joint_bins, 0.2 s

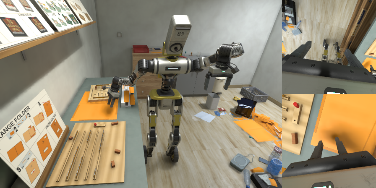R joints -43 15 61 140 -143 99 33, 141 -497 926, 18 -31 -93, -86 -51 0, 41. L joints 131 30 -110 81 -56 97 -133, 464 155 1226, 0 0 -100, 0 -100 0, 110. Torso joints 466. Base. Camera 1208 -337 1603, -87 7 -48, 8 100 2

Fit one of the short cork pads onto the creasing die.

137 166 92 119 122 122 152 95 128 128 128 129 128 127 128 255 129 128 128 128
